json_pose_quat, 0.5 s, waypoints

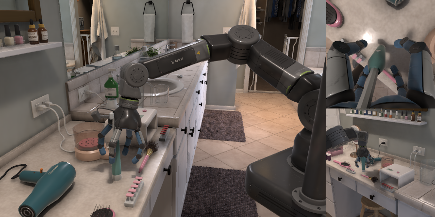R 391 446 33, -6 28 -96, 67 -70 -25, 87, tips 0 -51 146, 51 0 147, 0 51 146, -51 0 146. Camera -329 752 440, 80 -52 -32, -55 -84 0
{"arm": {"position": [0.391, 0.446, 0.033], "rotation": [0.142, -0.922, -0.359, -0.022], "gripper": 0.087, "thumb": [0.000, -0.051, 0.146], "index": [0.051, 0.000, 0.147], "middle": [0.000, 0.051, 0.146], "ring": [-0.051, 0.000, 0.146]}}

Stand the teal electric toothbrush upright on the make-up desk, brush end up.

{"arm": {"position": [0.388, 0.424, 0.113], "index": [0.052, 0.000, 0.147], "middle": [0.000, 0.052, 0.146], "ring": [-0.052, 0.000, 0.146]}}
